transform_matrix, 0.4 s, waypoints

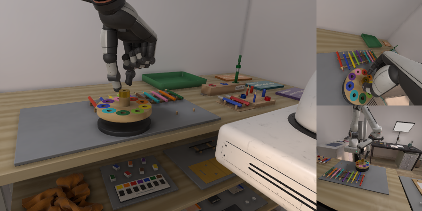R 462 249 135, 3 -1 -100, 56 -83 3, 18, tips 21 38 177, 22 94 178, 9 61 105, -14 57 94, -30 55 85. Base. Camera -51 464 273, 79 -50 -35, -52 -85 4
matrix: 0.825 0.564 0.035 0.462 0.564 -0.825 -0.010 0.249 0.023 0.028 -0.999 0.135; gripper: 0.018; thumb: 0.021 0.038 0.177; index: 0.022 0.094 0.178; middle: 0.009 0.061 0.105; ring: -0.014 0.057 0.094; little: -0.030 0.055 0.085
base: 0.000 0.000 0.000

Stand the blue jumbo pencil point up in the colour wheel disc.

matrix: 0.728 0.679 0.090 0.473 0.680 -0.733 0.026 0.247 0.084 0.042 -0.996 0.143; gripper: 0.006; thumb: 0.021 0.047 0.176; index: 0.022 0.086 0.178; middle: 0.009 0.062 0.104; little: -0.030 0.056 0.084
